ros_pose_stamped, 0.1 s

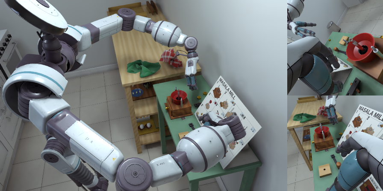R 676 -88 191, -54 19 -82, 34 94 0, 119, tips 21 -14 152, 30 130 154, 6 130 154. L 704 309 161, 25 -15 -96, 25 97 -9, 33, tips 22 -31 153, 33 -84 154, 9 -84 154. Base. Camera 516 -917 1111, -8 77 -63, 99 2 -11
right_pose: {position: {x: 0.6760, y: -0.0876, z: 0.1913}, orientation: {x: -0.164, y: -0.940, z: -0.050, w: 0.294}}
right_gripper: {position: 0.1190}
right_thumb: {thumb_x: 0.0213, thumb_y: -0.0137, thumb_z: 0.1519}
right_index: {index_x: 0.0299, index_y: 0.1297, index_z: 0.1536}
right_middle: {middle_x: 0.0058, middle_y: 0.1303, middle_z: 0.1545}
left_pose: {position: {x: 0.7042, y: 0.3093, z: 0.1615}, orientation: {x: 0.117, y: 0.982, z: -0.061, w: 0.132}}
left_gripper: {position: 0.0331}
left_thumb: {thumb_x: 0.0217, thumb_y: -0.0307, thumb_z: 0.1530}
left_index: {index_x: 0.0335, index_y: -0.0845, index_z: 0.1544}
left_middle: {middle_x: 0.0092, middle_y: -0.0839, middle_z: 0.1540}
base: {forward: 0.0000, left: 0.0000, turn_left: 0.000}

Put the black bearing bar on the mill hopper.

right_pose: {position: {x: 0.6759, y: -0.0875, z: 0.1917}, orientation: {x: -0.164, y: -0.940, z: -0.051, w: 0.294}}
right_thumb: {thumb_x: 0.0212, thumb_y: -0.0135, thumb_z: 0.1519}
right_index: {index_x: 0.0300, index_y: 0.1295, index_z: 0.1536}
right_middle: {middle_x: 0.0057, middle_y: 0.1302, middle_z: 0.1545}
left_pose: {position: {x: 0.7277, y: 0.3106, z: 0.1402}, orientation: {x: 0.055, y: 0.992, z: -0.057, w: 0.099}}
left_gripper: {position: 0.0222}
left_thumb: {thumb_x: 0.0223, thumb_y: -0.0359, thumb_z: 0.1519}
left_index: {index_x: 0.0334, index_y: -0.0814, index_z: 0.1536}
left_middle: {middle_x: 0.0092, middle_y: -0.0827, middle_z: 0.1535}
base: {forward: 0.0001, left: 0.0001, turn_left: 0.000}
